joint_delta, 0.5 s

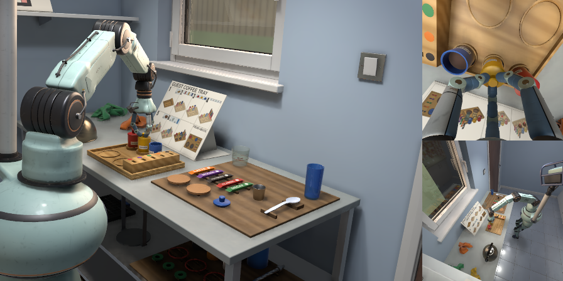R joints -38 54 63 -4 61 -41, 510 393 98, 0 -2 -100, 16 99 -2, 14, tips 0 -14 146, 14 7 146, -14 7 146. Torso joints 319. Base. Camera -398 -1020 560, 64 71 -28, 75 -66 5

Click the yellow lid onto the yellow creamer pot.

R500504500500496500508t500495500i504502500m496502500
